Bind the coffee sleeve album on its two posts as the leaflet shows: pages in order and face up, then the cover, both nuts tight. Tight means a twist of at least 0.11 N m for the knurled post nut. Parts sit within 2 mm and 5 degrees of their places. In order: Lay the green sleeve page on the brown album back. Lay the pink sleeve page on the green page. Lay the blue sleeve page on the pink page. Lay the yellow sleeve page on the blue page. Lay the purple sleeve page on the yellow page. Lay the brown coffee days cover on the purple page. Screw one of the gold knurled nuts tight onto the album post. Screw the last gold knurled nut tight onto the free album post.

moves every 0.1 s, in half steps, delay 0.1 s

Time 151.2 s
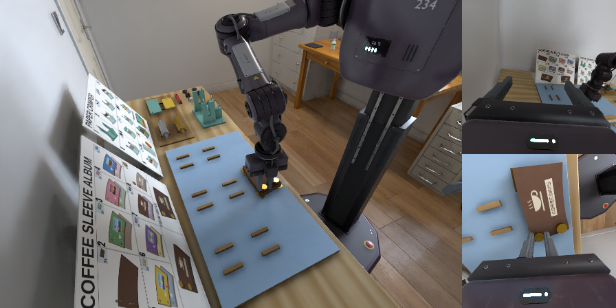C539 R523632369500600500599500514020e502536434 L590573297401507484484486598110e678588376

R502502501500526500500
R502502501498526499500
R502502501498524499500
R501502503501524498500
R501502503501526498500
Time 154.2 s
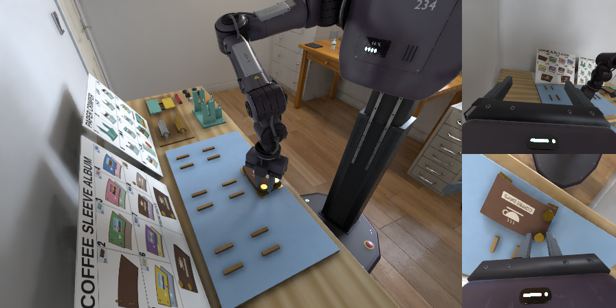C539 R523632369500600500585500448029e502537434 L590573297401507484484486598110e679588376

R502502501500428500500
R501500503500408500500
R501498503498404499500e498474488
R501498503500402500500
R502498501500402500500
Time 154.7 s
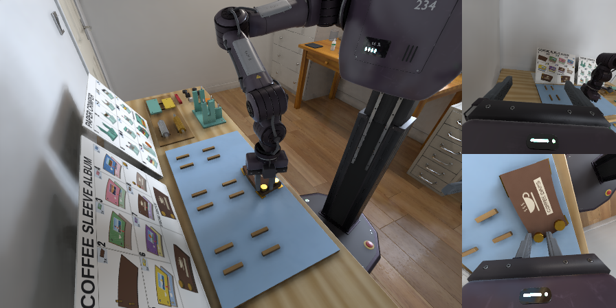C539 R523632369500600500596500527029e502532432 L590573297401507484484486598110e678589376

R502498501500402500500
R499498502500402500500
R501498503500402500500e502472486
R501498503498404499500
R501498503498404499500
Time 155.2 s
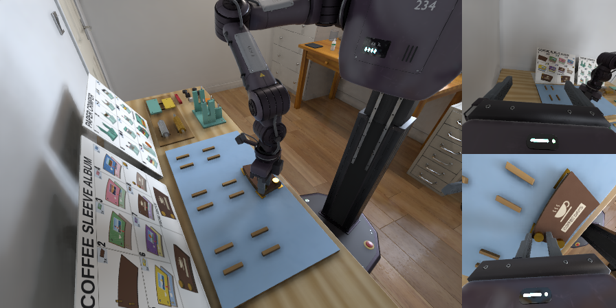C539 R523632369500600500536500593029e502525429 L590573297401507484484486598110e678589376

R501498503500402500500
R502498501499402502500e507470479
R500498500499406502500
R499498502500436500500
hold
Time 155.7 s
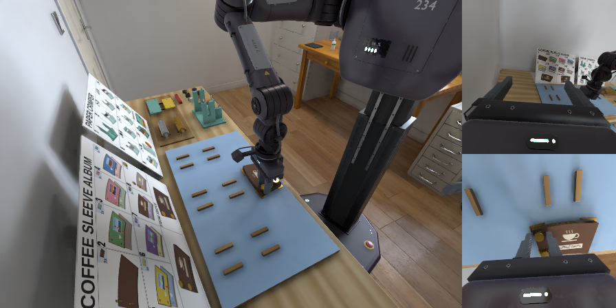C539 R523632368500600500455500589029e503519425 L590573297401507484484486598110e678588376

R501500503500496500500
R501500503500500500471
hold
hold
hold
hold
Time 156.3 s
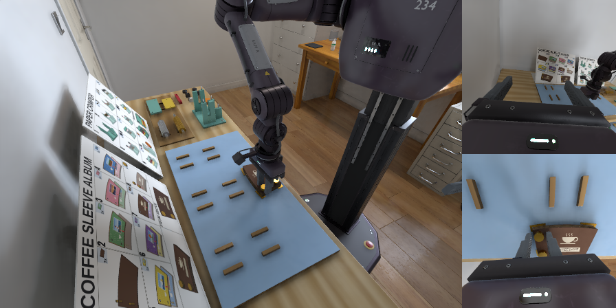C539 R523632369500600500453500588028e503519425 L590573297401507484484486598110e678588376

hold
hold
hold
R501498503498532499500
R501498503498564499500
R501500503500578500500
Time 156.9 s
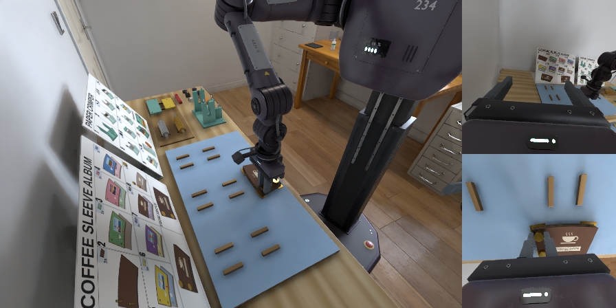C539 R523632369500600500468500595020e503521427 L590573297401507484484486598110e679588376

R499500502500576500500
R499500502500558500500
R499500502500538500500e500506500
R501500503500528500500
R501500503500526500500
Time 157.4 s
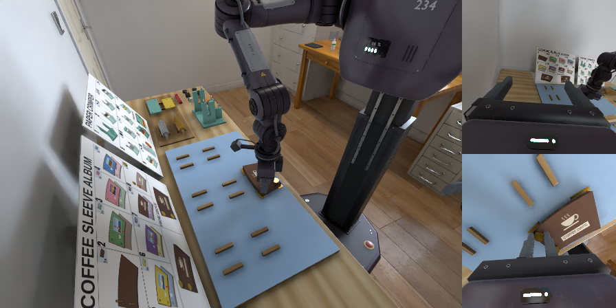C539 R523632368500600500520500598020e502524429 L590573297401507484484486598110e679588376

R501500503500526500500
R501500503500530500500
R500500504500550500500
R500500504500564500500
R500500504500544500500
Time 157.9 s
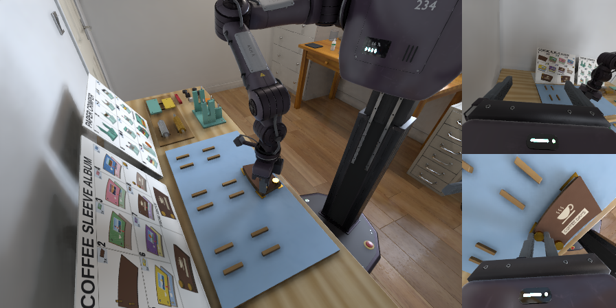C539 R523632368500600499553501585020e502528430 L590573297401507484484486598110e679588376

hold
hold
R503500503501534498500e502504496
R503500503501566498500
R503500503500576500500
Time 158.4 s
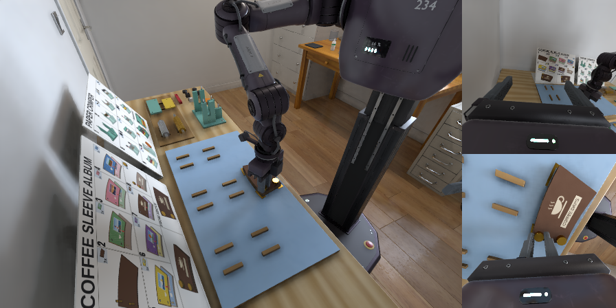C539 R523632368500600499576500565020e502529431 L590573297401507484484486598110e679588376

R502500505502578501500
R502500505501580498500
R503500503501576498500e501514503
R503500503500556500500
R504500502500536500500
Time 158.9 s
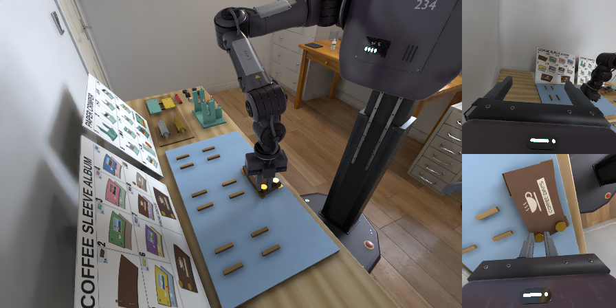C539 R523632369500600500600500501020e502534433 L590573297401507485484486598110e678588376

R504500502500530500500
R502500501500528500500
R502500501501528498500
R502500501501526498500
R502500501500516500500
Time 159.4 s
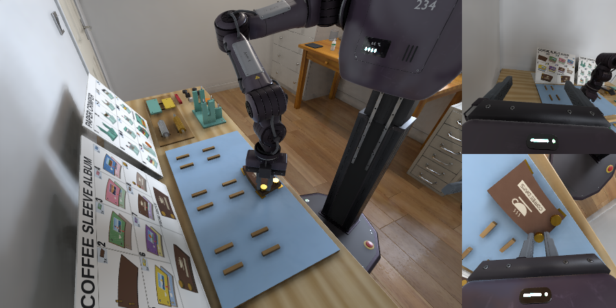C539 R523632369500600500597500475020e502536433 L590573297401507484484486598110e678588376

hold
hold
R504500502498500499524
hold
hold
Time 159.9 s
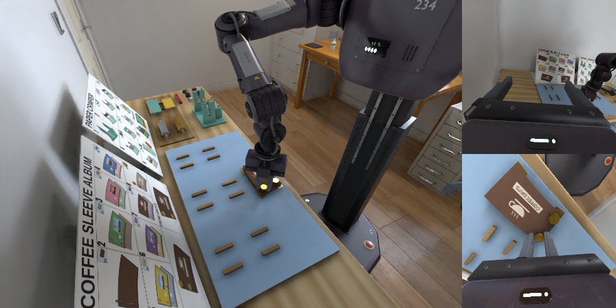C539 R523632369500600500596500471020e502536434 L590573297401507484484486598110e678588376

hold
hold
hold
hold
hold
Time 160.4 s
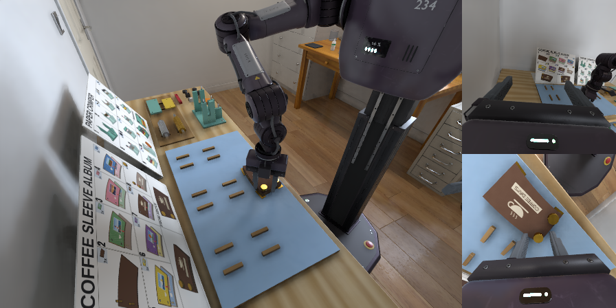C539 R523633369500600500596500471044e502536434 L590573297401507484484486598110e679588376

R499496502
R499488502
R499476502
R498462504499498502500
R495452511498494504500e492458508
R483450525493482510500e488442528
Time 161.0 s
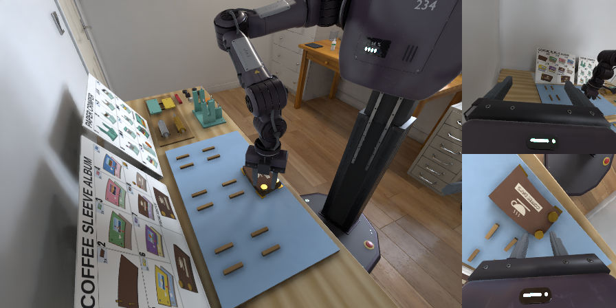C539 R523626369499600499596500472044e501531435 L590573297401507484484486598110e678588376

R467452540488470519500
R454458556480458522500
R448462565474450524500
R449464567473448523500
R452466564471450522500
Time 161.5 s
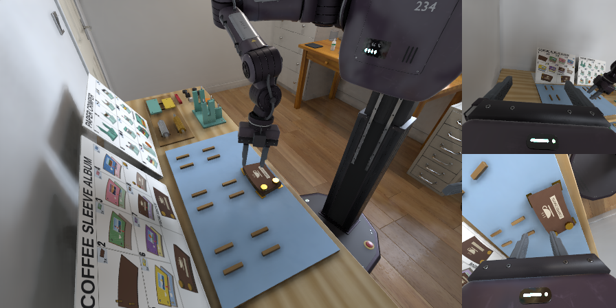C539 R512614382485597479598517506044e501523468 L590573297401507485484486598110e679589376

R457468558471454518500
R462470551472456514500
R473476536478466510500
R483486523487480505500
R492494509493490501500
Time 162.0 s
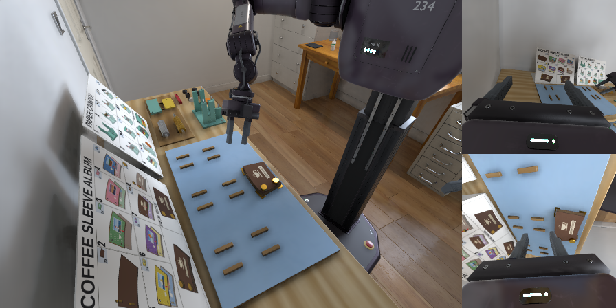C539 R502607395486586451587535535044e518524501 L590573298401507485484486598110e678589376

R497496503
R502498501
hold
hold
hold
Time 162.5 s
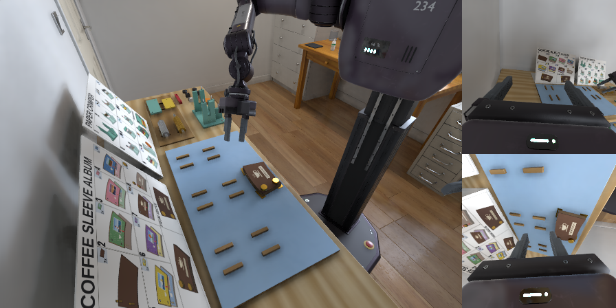C539 R501606396487585449586536537044e520524502 L590573297401507484484486598110e678589376

hold
R503498499
hold
hold
hold
hold
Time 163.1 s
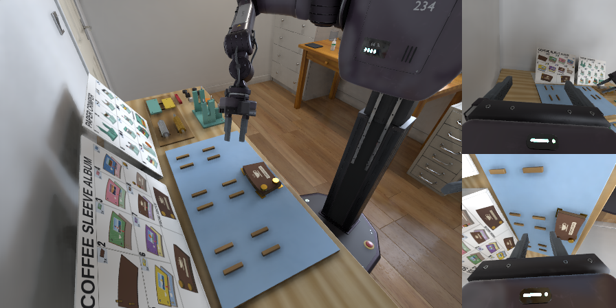C539 R501606396487585449586536537044e520524502 L590573297401507484484486598110e678589376

hold
hold
hold
hold
hold
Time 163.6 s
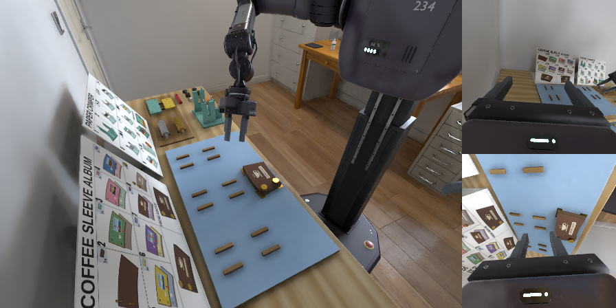C539 R501606396487585449586536537044e520524502 L590573297401507484484486598110e678589376

done
